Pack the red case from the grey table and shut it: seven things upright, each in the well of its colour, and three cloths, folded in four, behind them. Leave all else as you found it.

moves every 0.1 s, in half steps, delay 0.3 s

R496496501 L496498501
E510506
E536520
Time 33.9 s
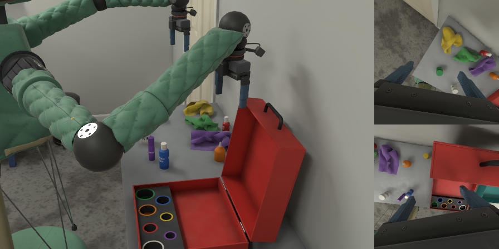C526 R535625541500600500551500414110e448621465 L494633709500600500551500414110e391592782

E568539
E594553
E602558
R496498500 L498496501 E587549
E555531
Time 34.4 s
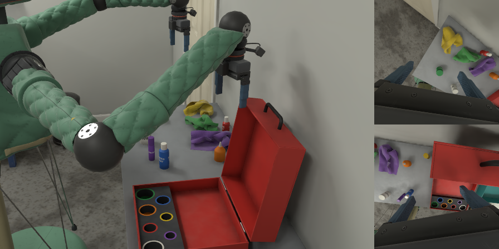C526 R535625542500600500551500414110e449621465 L494633708500600500551500414110e391592782

hold
hold
hold
hold
hold
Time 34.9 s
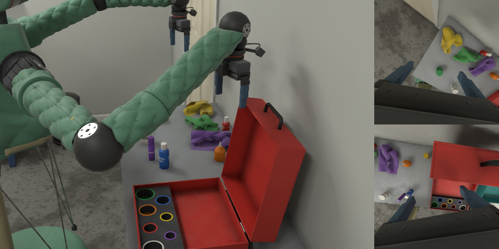C526 R535625542500600500551500414110e448621465 L494633709500600500551500414110e392592782

hold
E498501
E481503
E451508
E416512
E387517
E369519
E367520
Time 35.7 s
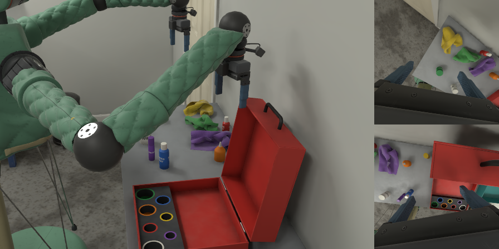C526 R535625542500600500551500414110e448621465 L494633709500600500551500414110e392592782

E383517
E412513
hold
hold
hold
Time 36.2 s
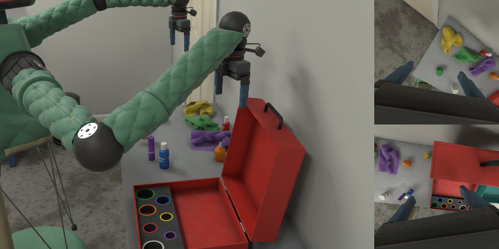C526 R535625542500600500551500414110e448621465 L494633708500600500551500414110e392592782

hold
hold
hold
hold
R493496503 L491496506
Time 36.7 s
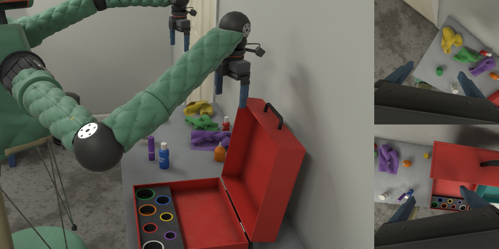C526 R535625542500600500551500414110e449621465 L494633709500600500551500414110e392592782

R489494505 L484496513
R483494510 L473496525
R477492515 L460496535
R471492521 L449496547
R467490526 L443496553e454508534
R467490526 L441496556e449506535
R467492526e513514509 L440496558e444506534
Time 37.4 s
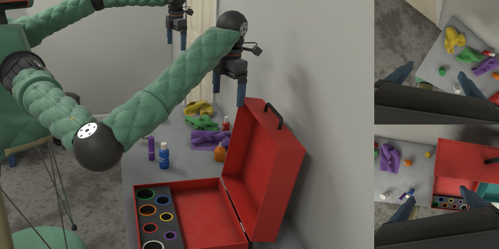C526 R533624544500600500551500414110e448620465 L489633713500600500551500414110e386593786

R465492525e513510509 L440498558
R465490525e515512510 L441496556
R467494526e516514512 L439496555
R469494527e517514514 L439498555500502500500
R468498531e520516514 L435500557500504500500
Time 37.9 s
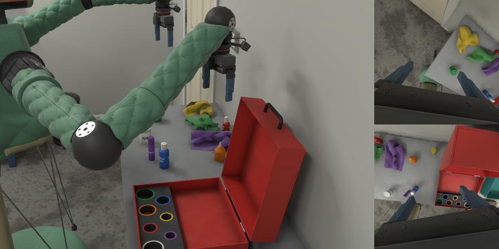C526 R525623550500600500551500414110e448620464 L475633728500600500551500414110e369594797

R469504534 L433500556500506500500
R468512538 L427500554500510500500
R470518542 L423502553500514500500
R470522545 L423504553500516500500
R470524545 L422504555499518502500
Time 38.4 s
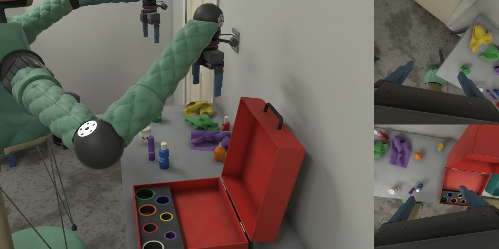C526 R517623558500600500551500414110e449620465 L459633742500600500549500413110e350596806

R470524545 L420504554499518502500
R470524545 L420504551500516500500
R470522545e528514522 L421504552502516501500e420516509
R471524548 L420504554502518501500e418512505
R468522548 L420502554500518500500
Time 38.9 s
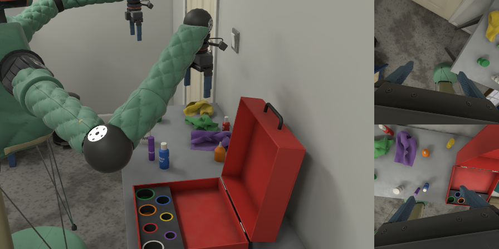C526 R510629570500600500551500414110e454625469 L439634757500600499536499407110e327602812

R470522550 L421502552500516500500
R472524546 L420506554500516500500
R472524546 L423504553500516500500
R470524545 L420504554500516500500
R469524547 L421504552499518502500
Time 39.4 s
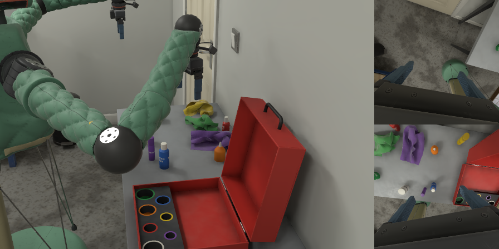C526 R503636582500600500551500414110e460629474 L419636771500600500521500402110e302607814

R470524545e531520532 L421506552499518502500
R473524545e530508534 L423504553500516500500
R470522545 L420504554502516501500
R472522544 L423502550502516501500
R473524542e531518536 L425504550500516500500
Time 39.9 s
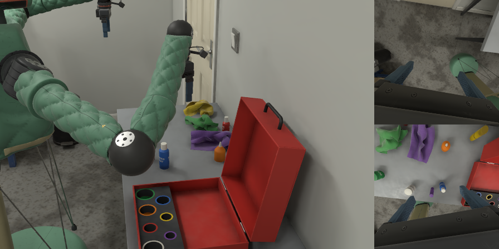C526 R496643594500600500551500414110e467635481 L399638785500600499505499400110e279613812

R476522541e528504532 L429504548500516500500
R477518535 L437504541500514500500
R481514526 L449500530500510500500
R488512516 L466500520500506500500
R493506510 L480498511502504501500
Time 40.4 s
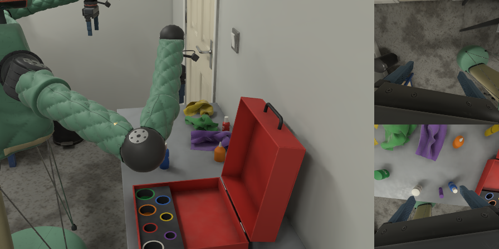C526 R489650606500600500551500414110e474637488 L379640799500600499490499400110e257618805

hold
L497496498
hold
hold
hold
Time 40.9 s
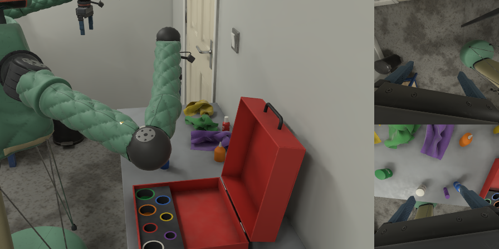C526 R486652611500600500551500414110e477639493 L371640804500600500484500401110e249620802

hold
L500496497
R498496496 L500494497
hold
L498494496
L498496496
hold
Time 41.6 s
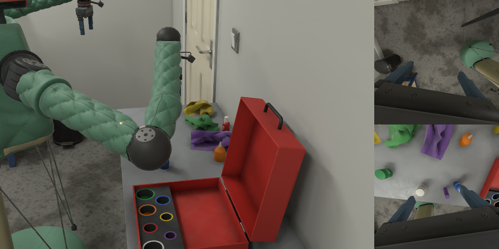C526 R486652611500600500551500414110e477639492 L371640804500600500484500401110e249620802

B499498497
B494490488
B486479475
R500500486501500498500 B478468462
B471459450
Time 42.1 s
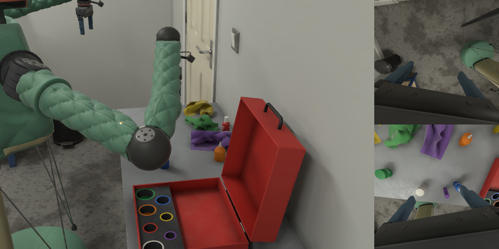C526 R486652610500600500551500414110e476639492 L371640804500600500484500401110e250620802

B466453443
B464450439
B464450439
B466452441
B470458448
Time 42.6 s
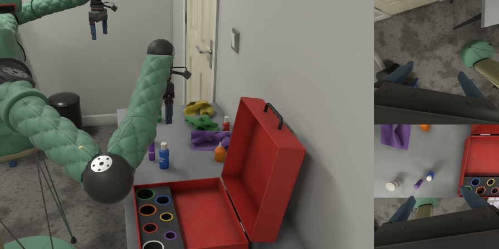C526 R481652564500600500538500407110e452638448 L396639772500600500469500405110e276620789

B477467459
B484476470
B493489486
hold
hold
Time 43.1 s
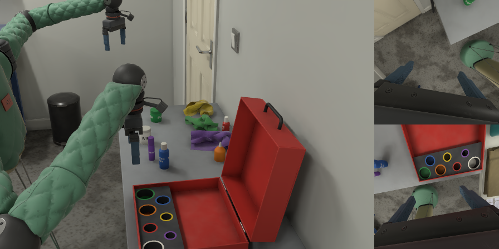C526 R463652506500600500519500402110e414639399 L421639727500600500452500413110e306620768

hold
hold
hold
hold
hold
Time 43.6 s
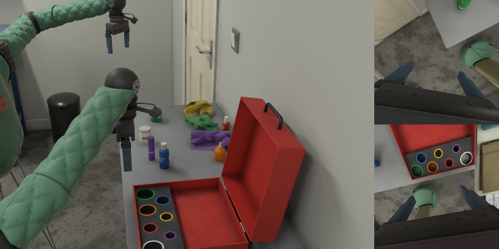C526 R461652501500600499517499401110e409639394 L424641723499600500449499414110e310620765

R500498502
hold
hold
E504500
E520498
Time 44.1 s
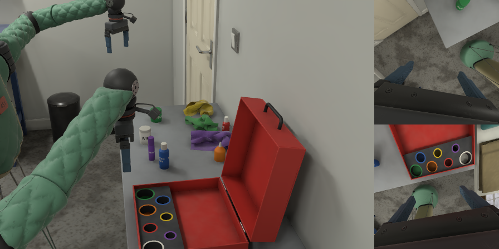C526 R461652501500600500517500401110e409639394 L424640723500600500449500414110e310620765

E547495
E579491
E610488
E634486
E651485
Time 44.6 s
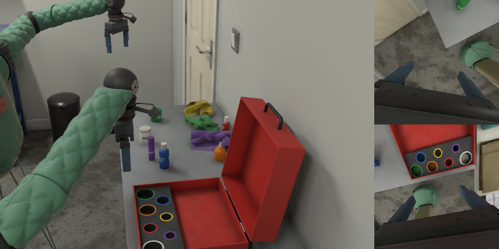C526 R461652501500600500517500401110e409639394 L423640723500600500449500414110e310620765

E658484
E658484
E646485
E626487
E598490
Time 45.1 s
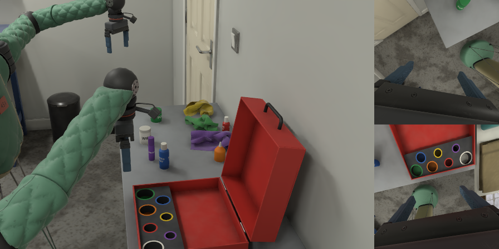C526 R461652501500600500517500401110e409639394 L424640723500600500449500414110e310620765

E564493
hold
hold
hold
hold
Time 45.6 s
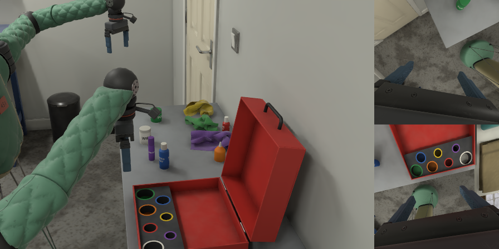C526 R461652501500600500517500401110e409639394 L424640723500600500449500414110e310620765

hold
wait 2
R500500504
R503500512e519498510
R507502527e532494518
R511504542e547498530
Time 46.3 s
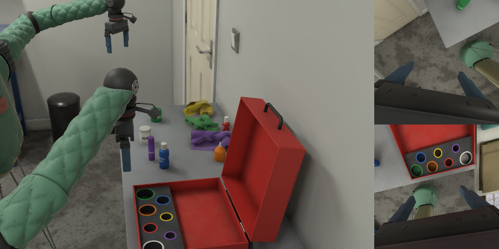C526 R461652501500600500517500401110e409639394 L424640723500600500449500414110e310620765

R513508558e560498540
R516510568e567486546
R519510577e574482555
R520510581e575494560
R520512583e576492568
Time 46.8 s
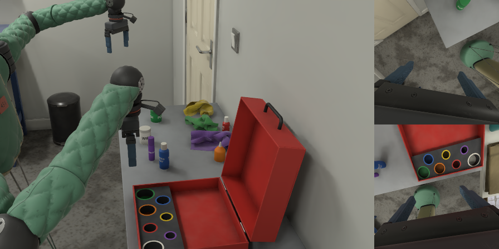C526 R464654512500600500517500401110e417637399 L424640723500600500449500414110e310620765

R520514581500500500497e572492567
R520514581e570500571
R521516579502500498491e562502568
R521520577e556500567
R519524575502500500492e554508569
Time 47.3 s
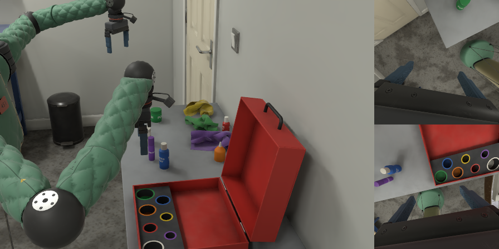C526 R470658533500600499517499401108e436634414 L424640723500600500449500414110e310620765

R519528577
R519530575500500500488
R519532573
R519536573502500498488
R518536569
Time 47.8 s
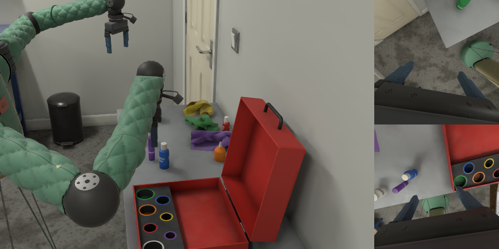C526 R476665554500600500517500401083e451635432 L423640723500600500449500414110e310620765

R517534562500500500493
R514530554
R513522544
R507514529
R502508516
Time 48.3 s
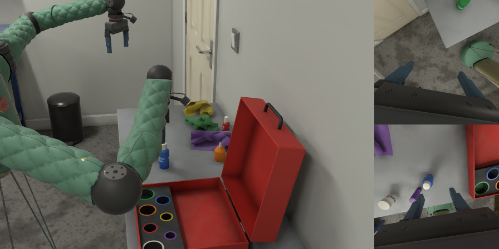C526 R481675573500600499517499401062e461641449 L423640723500600500449500414110e310620765

hold
R500498498502500500497
hold
R498498498
hold
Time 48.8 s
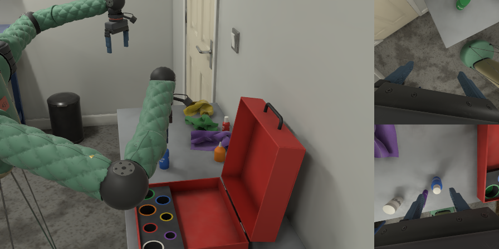C526 R483678579500600499517499401062e464643456 L423640723500600500449500414110e310620765

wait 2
R498504498
R498512498
R498528498
R498538498
R498548498
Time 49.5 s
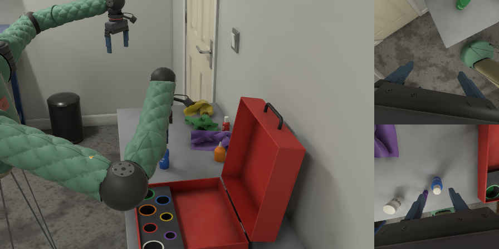C526 R483679579500600500517500401059e463643456 L423640723500600500449500414110e310620765

R498550498
R498550498
R500544498
R498534498
R498520498
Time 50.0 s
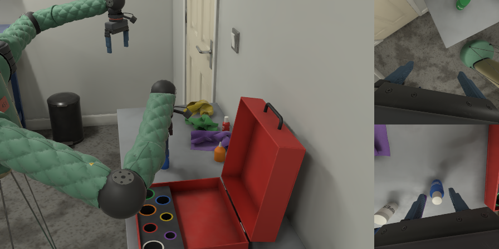C526 R483691579499600500517500401059e462649455 L424640723500600500449500414110e310620765

R498506498
hold
hold
R498498500500500498496
hold
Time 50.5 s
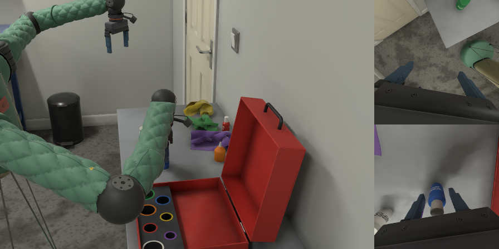C526 R483697579500600500517500401059e461652455 L424640723500600500449500414110e310620765

hold
R498498498500500500496
hold
R498496498500500500496
hold
R498498498500500500496
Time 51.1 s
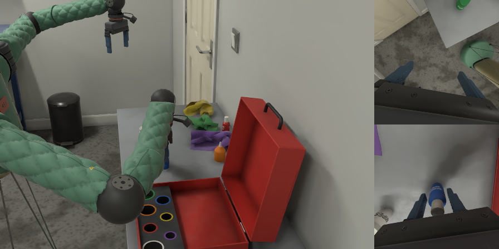C526 R483697579500600500517500401051e461652455 L424640723500600500449500414110e310620765

R498498498
R498498498500500500496
hold
R498498498500500500496
hold
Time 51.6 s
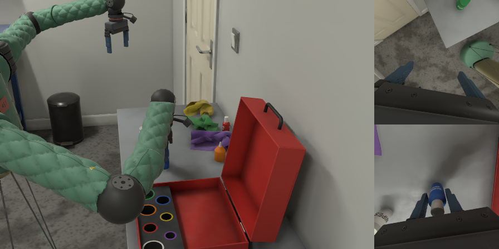C526 R483698579500600500517500401043e461652455 L424640723500600500449500414110e310620765

R498496498502500500496
hold
R498498498500500500500
R498498498
hold
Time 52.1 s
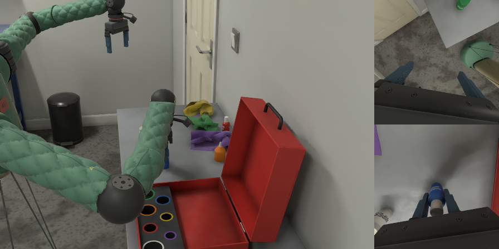C526 R483697579500600500517500401035e461652455 L424640723500600500449500414110e310620765

hold
R498490498
R498482498500500500506
R500466498
R498452498
R498440498
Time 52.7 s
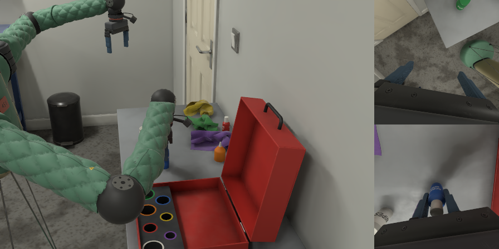C526 R483697579500600500517500401035e461652455 L424640723500600500449500414110e310620765

R498436496
R499440490
R499450478
R501460462
R500470448
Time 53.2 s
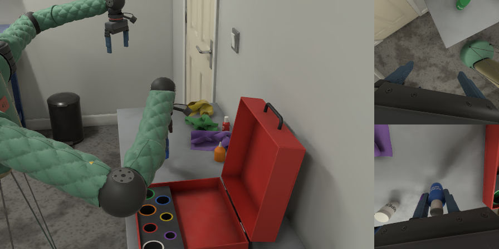C526 R483685579500600500517500401035e463647456 L424640723500600500449500414110e310620765

R501482430e474486446
R502490416
R501496409
R501500411
R503498412
